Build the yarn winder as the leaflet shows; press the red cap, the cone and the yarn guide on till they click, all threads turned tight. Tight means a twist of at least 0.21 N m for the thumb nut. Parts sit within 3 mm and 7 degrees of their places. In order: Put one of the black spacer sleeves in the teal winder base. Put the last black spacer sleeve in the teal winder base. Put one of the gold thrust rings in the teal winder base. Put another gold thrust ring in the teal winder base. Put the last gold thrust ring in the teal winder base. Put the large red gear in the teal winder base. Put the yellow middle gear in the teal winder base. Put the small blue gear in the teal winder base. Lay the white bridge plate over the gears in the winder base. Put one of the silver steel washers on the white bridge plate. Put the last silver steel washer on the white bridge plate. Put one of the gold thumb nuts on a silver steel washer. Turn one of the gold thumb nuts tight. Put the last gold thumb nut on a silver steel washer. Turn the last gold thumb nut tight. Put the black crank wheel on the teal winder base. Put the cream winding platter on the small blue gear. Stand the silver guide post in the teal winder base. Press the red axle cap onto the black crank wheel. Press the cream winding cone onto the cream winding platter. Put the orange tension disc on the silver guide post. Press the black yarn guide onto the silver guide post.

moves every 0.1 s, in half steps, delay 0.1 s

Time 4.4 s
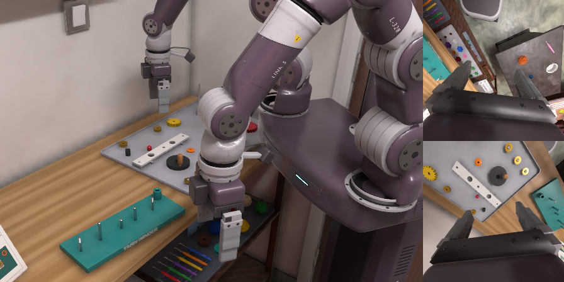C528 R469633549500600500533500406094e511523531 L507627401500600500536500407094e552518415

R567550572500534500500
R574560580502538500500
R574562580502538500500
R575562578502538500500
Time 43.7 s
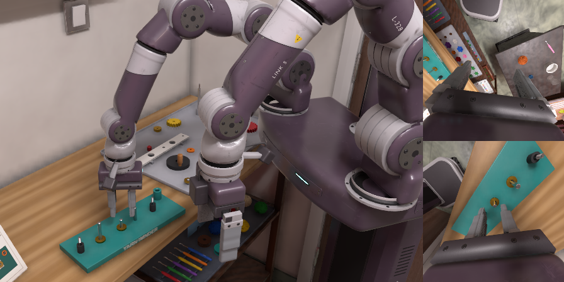C528 R456665469499600500401499490033e491549485 L507627401500600500536500407094e553518415

R565482594502496498500
R568502599502496498500
R570516599500496498500
R571522597500496498500
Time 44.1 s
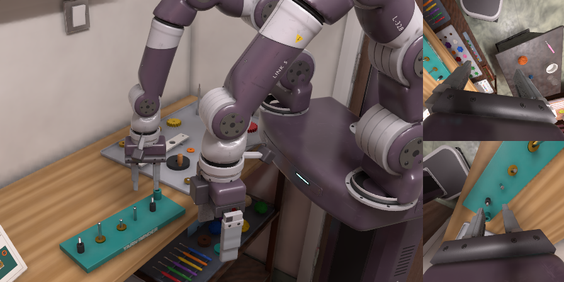C528 R467660485499600500401499487039e496539496 L508627401500600500536500407094e553518415

R571524597502496498500
R569526597502496500500
R564532590
R559534577500498498500e483528568 Le500502500
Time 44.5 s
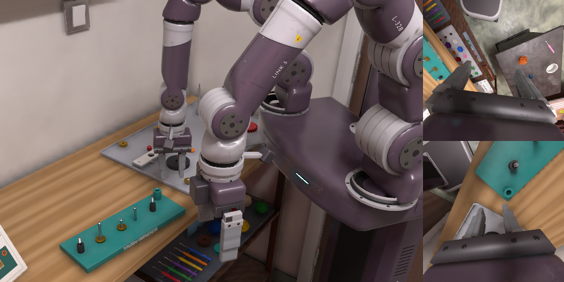C528 R483666509499600500401499484039e495540509 L507627401500600500536500407094e553518415

R538530554
R523526531502498500500
R512516512
R506504503
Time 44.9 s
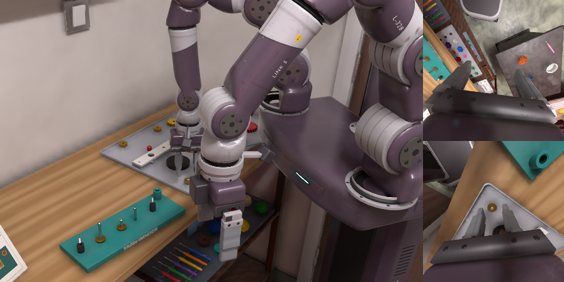C528 R492673521500600499402500482039e492546521 L507627401500600500536500407094e553518415

hold
hold
R502514500
R502528500
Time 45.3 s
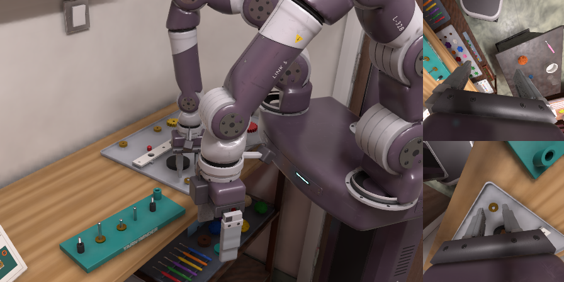C528 R492673521500600500402500482039e492546521 L507627401500600500536500407094e553518415

R502526500
R502514500
R504506499
R504500499
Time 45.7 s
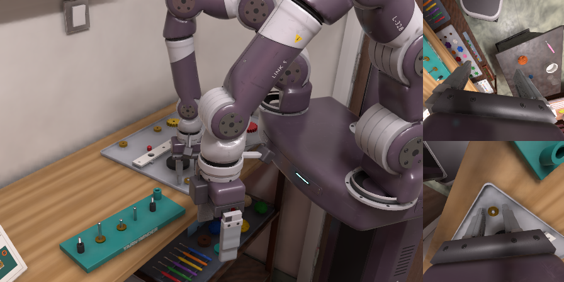C528 R492679522500600500402500482039e489552522 L507627401500600500536500407094e553518415

hold
R500498500500500500461
hold
hold
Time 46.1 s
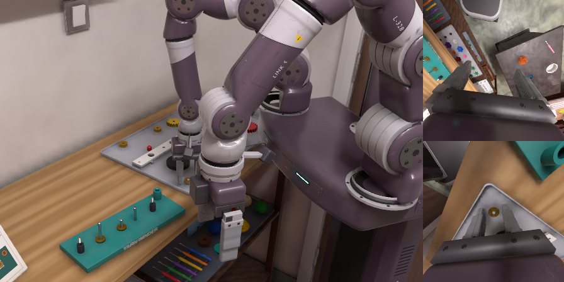C528 R492679521500600500402500482038e489552522 L507627401500600500536500407094e553518415

hold
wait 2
R502482500
R501464496
R490448480500504500500
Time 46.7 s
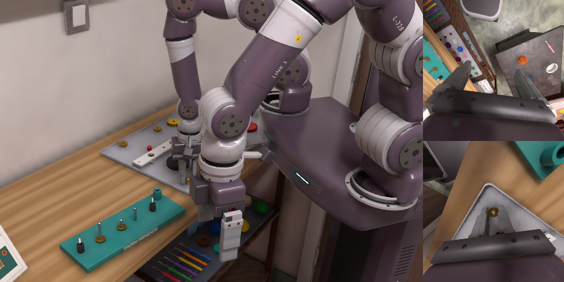C528 R492677521500600500402500482023e490551522 L507627401500600500536500407094e553518415

R473440458500506500500
R456448432500510498500e506454436 Le500502500
R445464414498516498500e502474429
R441478407500518500500e508492428
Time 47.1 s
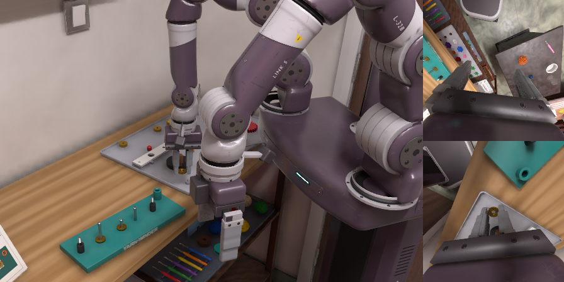C528 R487666513500600500401500487023e493540512 L508627401500600500536500407094e553518415

R435484406500518502500e514498460 Le496496499
R437488404500518502500e500510439 Le494496499
R440494401500516500500
R443500407498516500500
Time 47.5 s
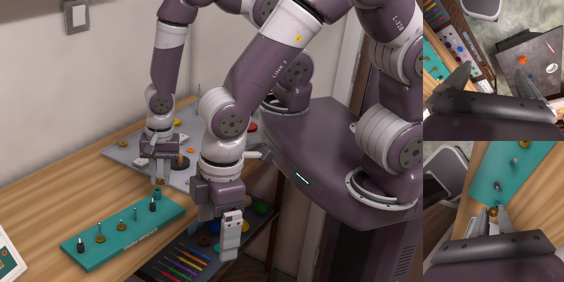C528 R473663493500600501400500501023e495539498 L508627401500600500536500407094e553518415

R449506419498514502500
R464514444498510502500
R480518468
R492512486498502502500
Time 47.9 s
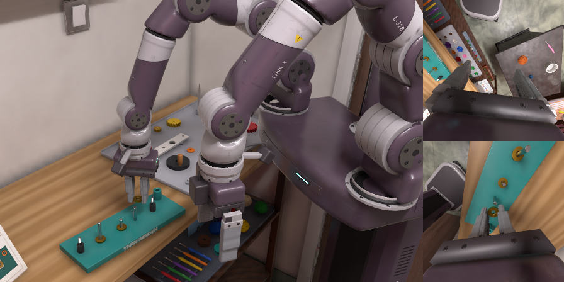C528 R462664476501600501401500510023e492545488 L507627401500600500536500407094e553518415

hold
hold
hold
R500502500
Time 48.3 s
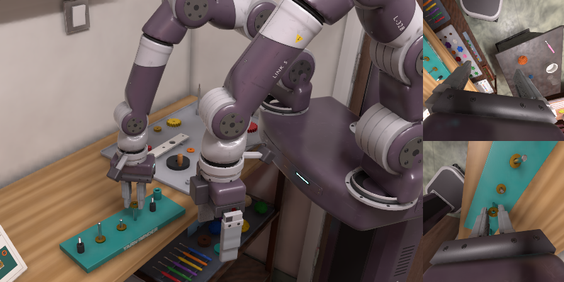C528 R461666474500600500401500511023e491547487 L508627401500600500536500407094e553518415

R500504500
R502506500
R502506500
R502508500
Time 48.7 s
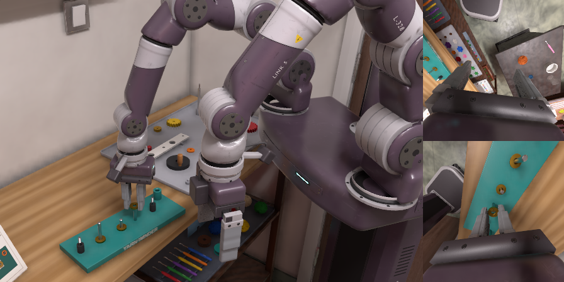C528 R461667474500600500401500511023e491548487 L507627401500600500536500407094e553518415

R502510502
R502512500
R502512500
R502510500
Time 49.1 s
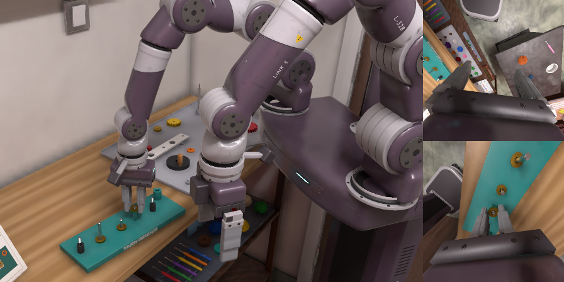C528 R461669474500600500401500511023e490550486 L508627401500600500536500407094e553518415

R502508500
R502508500
R502510500
R502510500
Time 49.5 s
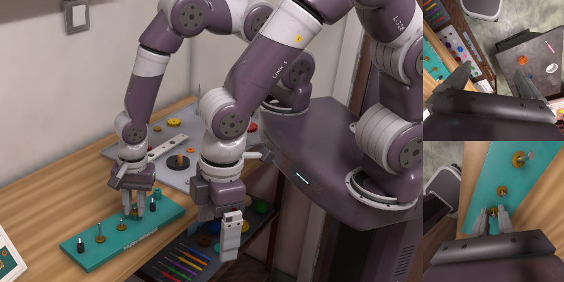C528 R461672474500600500401500511023e489552486 L507627401500600500536500407094e553518415

R500508500
R502508500
R502510500
R502510500
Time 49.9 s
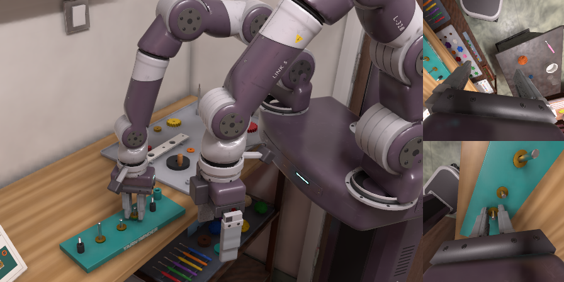C528 R461674474500600500401500511023e488554486 L507627401500600500536500407094e553518415

R502510500
R502508500
R502508500
R502506500
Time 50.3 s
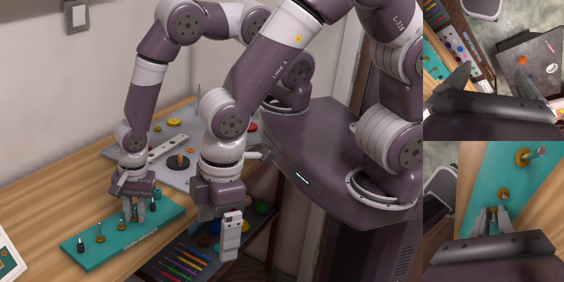C528 R461677474500600500401500511023e487556485 L507627401500600500536500407094e553518415

hold
hold
R502500500500500500510
R502496500
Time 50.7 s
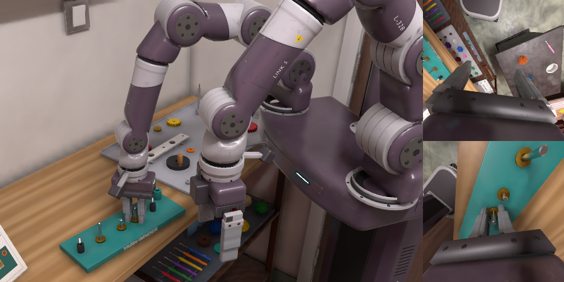C528 R461677474500600500401500511023e487556485 L508627401500600500536500407094e553518415

R502484500
R502466502
R506440511
R517424528
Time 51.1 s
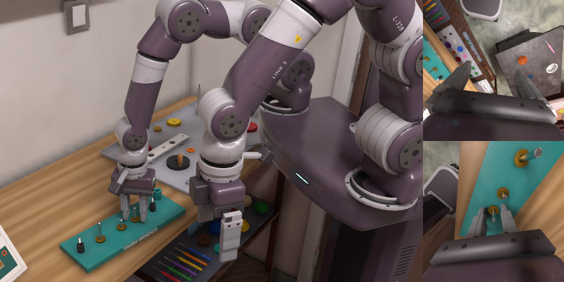C528 R461675474500600500401500511033e488553486 L507627401500600500536500407094e553518415

R536432558
R551452585500498500500
R558470599
R561480604502496498500
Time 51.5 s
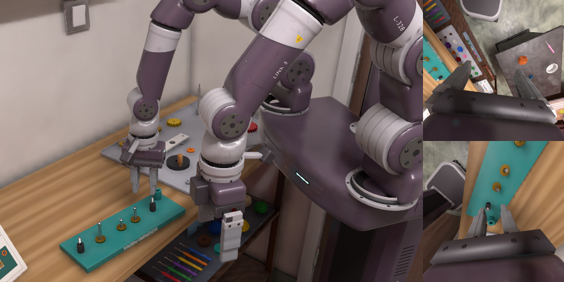C528 R468660486499600499401499511033e495539495 L508627401500600500536500407094e553518415

R563488606
R565492606502498498500
R565494604500498498500
R565494604500496498500
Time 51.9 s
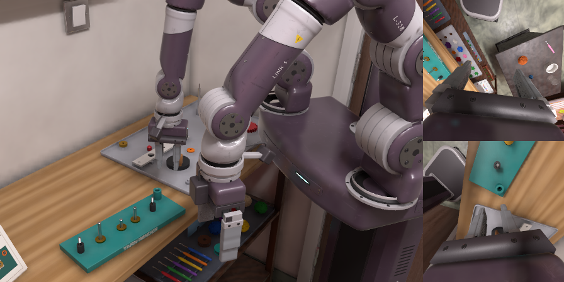C528 R481657508499600500400499509033e500533510 L507627401500600500536500407094e553518415

R565494606
R565494606502498498500e539494581
R565496604502498498500e552498577 Le498498500
R565496604e557498576
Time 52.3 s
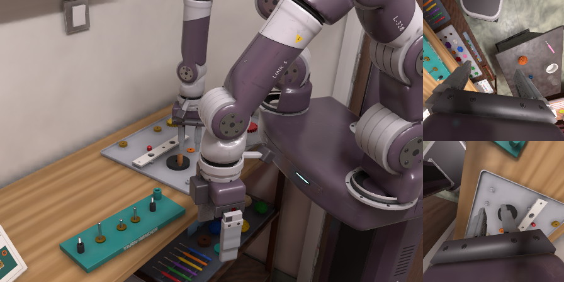C528 R494656531499600499400499507033e506530527 L507627401500600500536500407094e553518415

R563492606500496500500e557496574
R563492606
R565494606502498498500
R567496605505498497500
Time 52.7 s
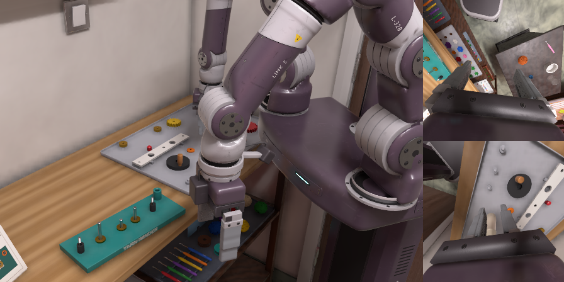C528 R507655553499600498400499504033e519530543 L507627401500600500536500407094e552518415

R567496607502496498500
R567496607502496498500
R565498606
R565500604503498496500
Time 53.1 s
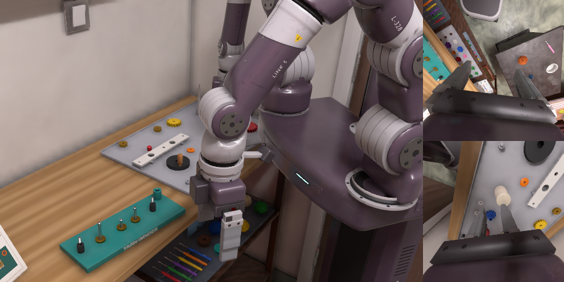C528 R520654576498600499400499502033e531531556 L507627401500600500536500407094e552518415

R565508604
R562520600502496498500
R556540590
R546556576
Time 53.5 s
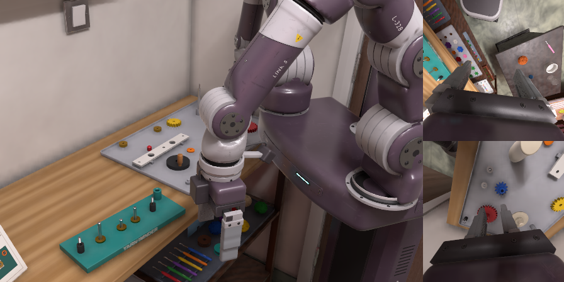C528 R534656598499600499400499500033e540537568 L508627401500600500536500407094e552518415

R530558547
R514546521
R507526505
hold
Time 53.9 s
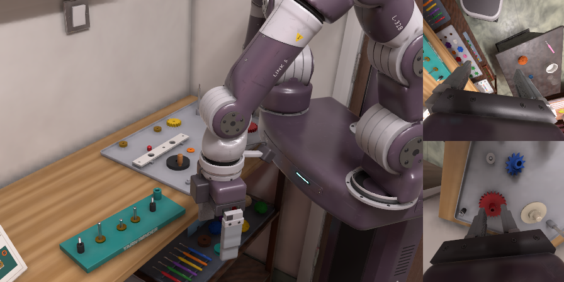C528 R540668610499600499400499500033e544549578 L508627402500600500536500407094e552518415

hold
hold
hold
hold
R498498498
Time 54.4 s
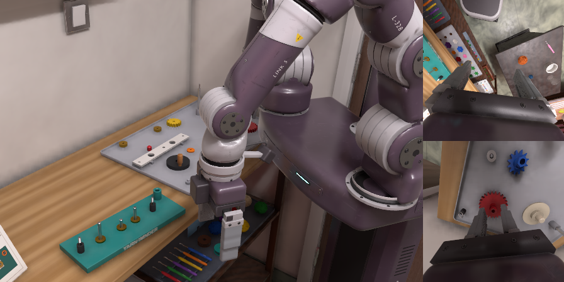C528 R541669610500600500400500500033e544550578 L508627401500600500536500407094e552518415

hold
hold
hold
R503512505
R504526509
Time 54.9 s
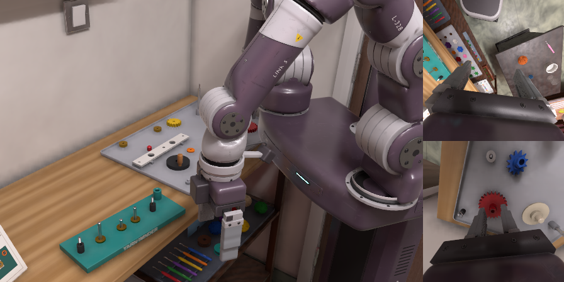C528 R540669610500600500400500500033e544550578 L508627401500600500536500407094e552518415

R503530505
R502528500
R500520498
R500510498
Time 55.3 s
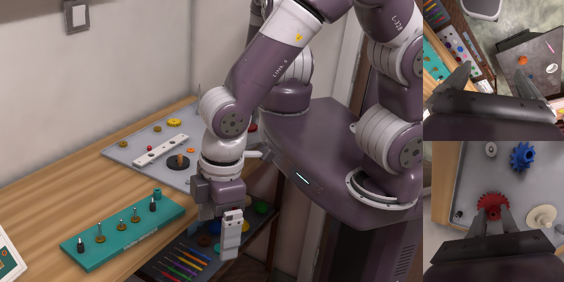C528 R541676611500600500400500500033e544556581 L508627401500600500536500407094e552518415

hold
hold
R500498498500500500467
hold
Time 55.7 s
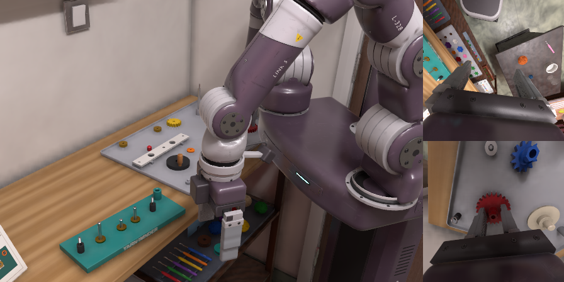C528 R541677611500600500400500500033e544557581 L508627401500600500536500407094e552518415

hold
hold
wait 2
R500478498
R500454498
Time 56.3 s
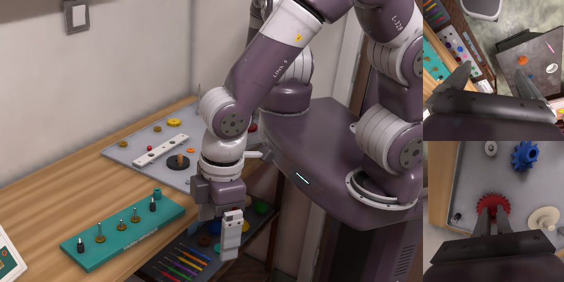C528 R541677611500600500400500500018e544557581 L508627401500600500536500407094e552518415

R498424491
R490404480
R472410454500496500500
R455430426498492500500
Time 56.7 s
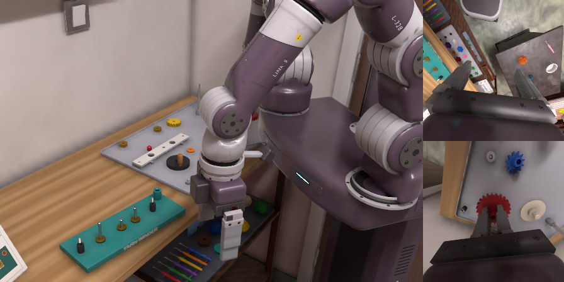C528 R540662609500600501400500500018e544545575 L508627401500600500536500407094e552518415

R443454407498488500500
R438472400498488500500
R436486398498488502500
R437494396498486502500
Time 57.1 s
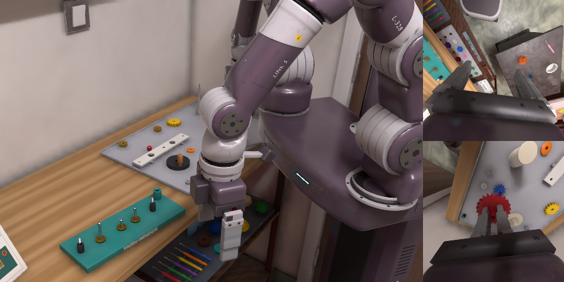C528 R530652594500600501400501493018e537532561 L508627401500600500536500407094e552518415

R439498394498486502500
R439500394498488502500
R437502394498488502500
R437502394498486502500
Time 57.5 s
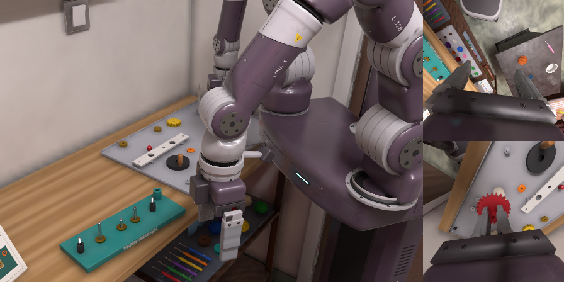C528 R516651572501600501401501484018e527528549 L507627401500600500536500407094e552518415

R437500396498486502500
R437502394498488502500
R437502394498488502500
R437500394496486501500
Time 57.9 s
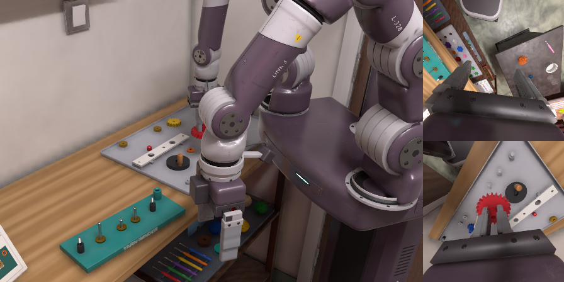C528 R502652550501600502403501474018e516528536 L507627401500600500536500407094e552518415

R439502394496486501500
R437502396497486504500
R437502396498488502500
R439500394496488501500
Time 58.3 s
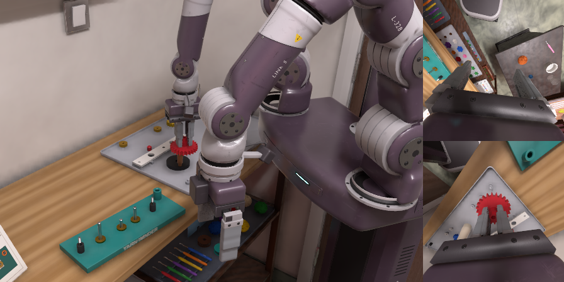C528 R487653525500600502407501464018e508529520 L507627401500600500536500407094e552518415

R439500394496486501500
R439502396498486502500
R437502396498488502500
R437502396498488502500
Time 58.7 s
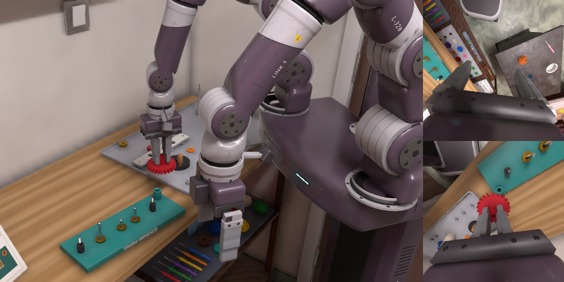C528 R473653503500600501411501455018e502533506 L507627401500600500536500407094e553518415

R437502396498486502500
R437502396498486502500
R439504396498488500500
R438508398498488502500
